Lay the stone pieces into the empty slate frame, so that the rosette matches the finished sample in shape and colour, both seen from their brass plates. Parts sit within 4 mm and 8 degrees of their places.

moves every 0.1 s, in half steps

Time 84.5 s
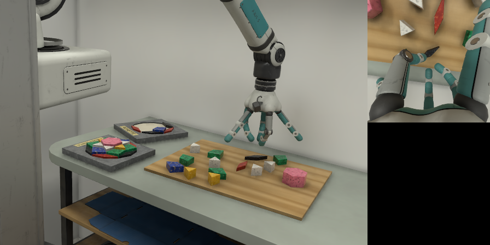C515 R563585519500600500477500597027t500478646i612463630m513517646r487518647l387463629e499460468

hold
hold
R498522499
R498544499
R496552499
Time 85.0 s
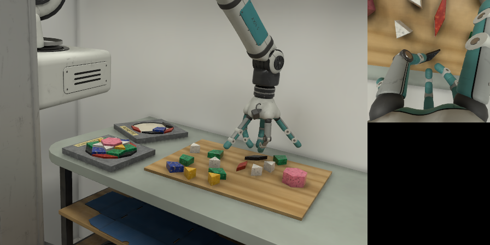C515 R563591519500600500477500597027t500478646i612463630m513517646r487518647l387463629e500464469

R498544499t500501501m499500501r501498500
R499530497t500504501m497497501r503495500
R499514497t500505500
R499504497t500506500m497495500r504495500
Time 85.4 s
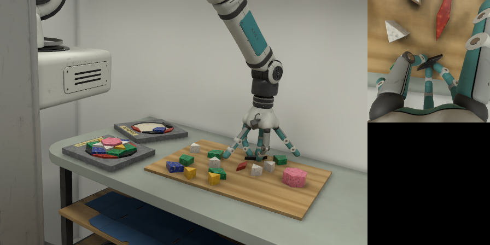C515 R563597519500600500477500597020t500482647i612463630m511515647r490514647l387463629e502469470

Rt500506499m496495499r504495499
Rt500500499m496495499r501499499
Rt500504498m498497498r502496498
Rt500509495i498501502m496494495r505493495l502501502
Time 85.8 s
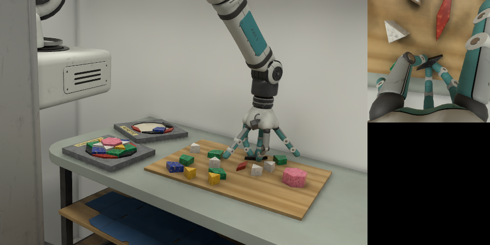C515 R563597519500600500477500597017t500482647i612463630m509513647r491513647l387463629e502469470

Rt500515492i495502505m494491493r507490493l506502505
R498496499t500515492i493503506r507490493l508502507
R498480499500496500500t500514492i493503506l506502505
R495464502500490500500i494502505r506490494l506502505
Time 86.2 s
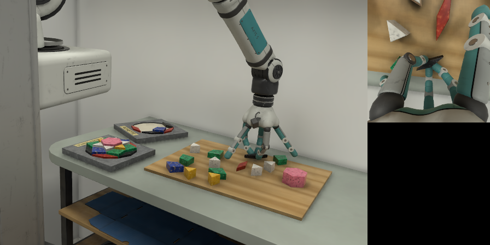C515 R563595519500600500475500597015t500484647i605466636m509513646r492512646l394466636e501468470

R474454516501484498500i494502505m495490494l506502505
R448456533500482500500i494502504
R425470548500480500500i497501502
R413488556500480500500
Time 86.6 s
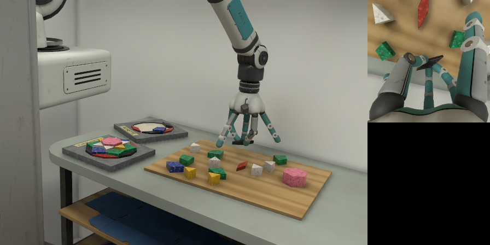C515 R551588527500600500461500592015t500484647i599468640m509513646r492512646l399467639e495460472

R410496559500480500500i497501502r505490494l501500501
R410498559500480500500
R408498558500480500500
R408496558502482501500
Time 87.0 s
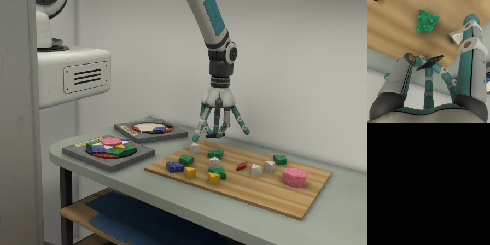C515 R531588540501600500448501585015t500484647i597469642m509513646r492512646l401468641e486456480

R410496559501482503500
R410498559499480502500
R410500559500480500500
R410500557500480500500
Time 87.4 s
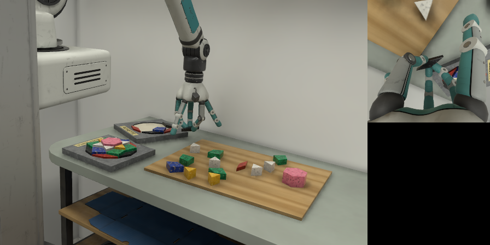C515 R511588553500600500436501577015t500484647i597469642m509513646r492512646l402468641e475456487

R410498557502480501500
R412496559502482501500m496489495r504490495
R412496559502482501500
R410498557499480502500
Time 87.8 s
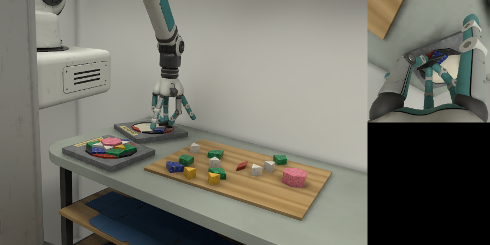C515 R492588567500600500425500567014t500484647i597469642m509513646r492511646l402468641e465458493

R410500557499480502500
R412500558502480501500
R416502553502480501500
R425504548500482500500m497489494r502490495
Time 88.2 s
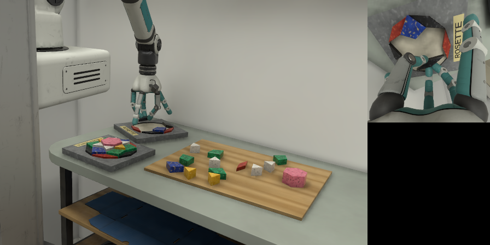C515 R472589579500600500416500554014t500484647i597469642m509513647r492511646l402468641e455464498

R448514533500484500500
R472518517502488501500
R491512505502494501500
hold
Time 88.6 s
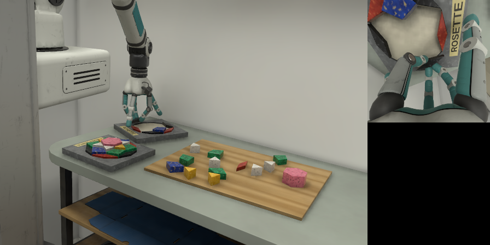C515 R467592583500600500412500548014t500484647i596469642m509513646r492511646l402468641e451470501

hold
Rt500514492m498488494
hold
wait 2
R503498497
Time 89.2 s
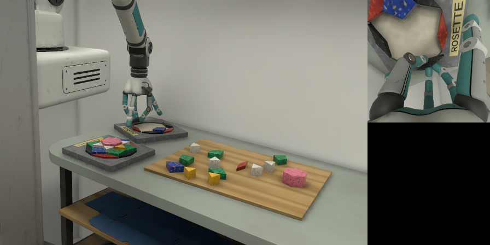C515 R467592583500600500412500548014t500484647i596469642m509513646r492511646l402468641e451470501

hold
Rm498488494r501491496
hold
hold
R500500500500494500500
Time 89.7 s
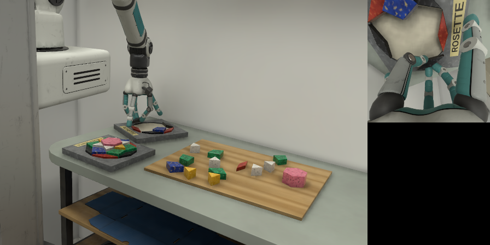C515 R467592583500600500412500548014t500484647i596469642m509512646r492511646l402468641e451470501

R501504503500488500500
R500510500
R501512496
R497508497502496501500
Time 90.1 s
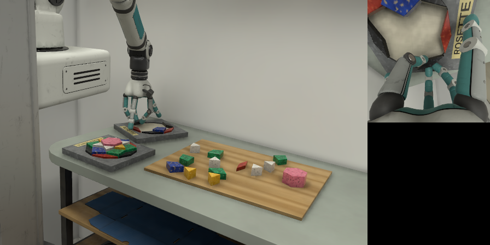C515 R467594584500600500410500543014t500484647i596469642m509512646r492511646l402468641e451473502

R494502498502492501500t500511494m498492496r501493497
R497500497500494500500t500504498m500497499r500498499l499500500
Rt500499500m501500500r500501500
Rm501500500
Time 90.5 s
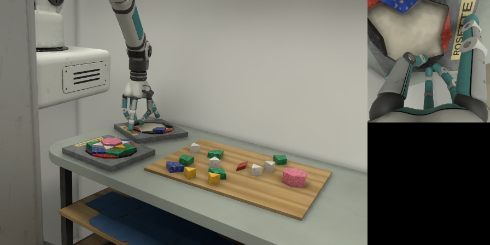C515 R466595584500600500408500540016t500483647i596469642m509513646r492512646l402468641e451473502

Rm501501500r499501500
Rt500500499m501501500l501500501
R499498497t500498499m503503500r498502500
Rt500497499m503504500r497503500l501500501
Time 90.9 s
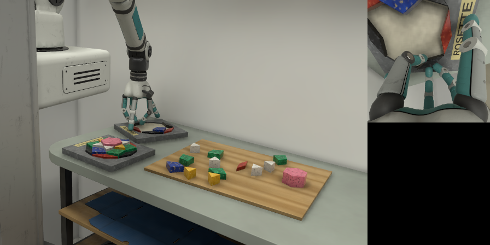C515 R466595584500600500408500540019t500481647i596469642m510515646r491513646l402468641e451473502

Rm503504500
Rt500499500m501502500
hold
R499498497m500499500l499500500
hold
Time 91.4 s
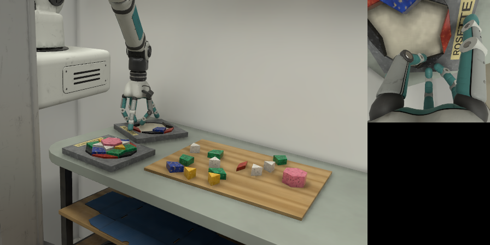C515 R466595584500600500408500540024t500479646i596469642m512517646r489515646l403468642e450473502

hold
hold
R501480496l500500501
R505462493t500498500i504499497m501502500r498503500l497499498
